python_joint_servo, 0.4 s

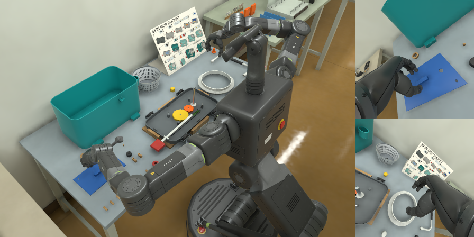R joints 139 77 -112 124 -102 77 -127, 451 -329 984, 0 0 -100, 100 -9 0, 58, tips 15 10 124, 24 83 125, 6 83 126, -10 40 66, -21 39 59. L joints 75 83 -85 101 65 -38 31, 491 463 755, 0 0 -100, -100 -2 0, 41, tips 15 -19 124, 24 -75 125, 6 -75 125, -10 -40 66, -21 -39 60. Torso joints 194. Base. Camera -299 823 1848, 46 -53 -71, -75 -66 0
right.servo_j([2.432, 1.340, -1.956, 2.160, -1.774, 1.339, -2.219])
right.gripper.move(0.058)
right.move_thumb(0.015, 0.010, 0.124)
right.move_index(0.024, 0.083, 0.125)
right.move_middle(0.006, 0.083, 0.126)
right.move_ring(-0.010, 0.040, 0.066)
right.move_little(-0.021, 0.039, 0.059)
left.servo_j([1.302, 1.454, -1.482, 1.756, 1.132, -0.669, 0.537])
left.gripper.move(0.041)
left.move_thumb(0.015, -0.019, 0.124)
left.move_index(0.024, -0.075, 0.125)
left.move_middle(0.006, -0.075, 0.125)
left.move_ring(-0.010, -0.040, 0.066)
left.move_little(-0.021, -0.039, 0.060)
torso.move(0.194)
base.move(0.000, 0.000, 0.000)

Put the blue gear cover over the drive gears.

right.servo_j([2.432, 1.341, -1.956, 2.157, -1.773, 1.339, -2.223])
right.move_little(-0.021, 0.040, 0.059)
left.servo_j([1.295, 1.447, -1.484, 1.753, 1.119, -0.661, 0.549])
left.gripper.move(0.039)
left.move_thumb(0.015, -0.021, 0.124)
left.move_index(0.024, -0.072, 0.125)
left.move_middle(0.006, -0.072, 0.125)
left.move_little(-0.022, -0.039, 0.060)
